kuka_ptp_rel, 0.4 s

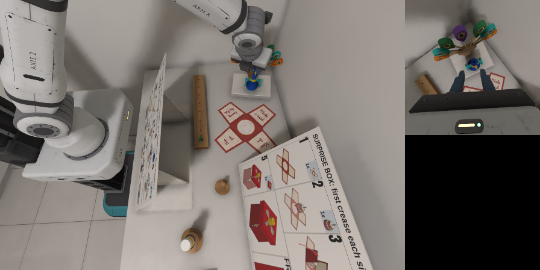R joints -14 32 99 31 34 -70, 648 210 156, 24 36 -90, 86 -51 2, 36. Torso joints 485. Camera 504 -273 636, -6 44 -90, 100 -1 -7

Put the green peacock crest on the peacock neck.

PTP_REL {A1 2.54, A2 -0.74, A3 2.73, A4 -0.56, A5 4.45, A6 -18.04}
GRIP(45.4)
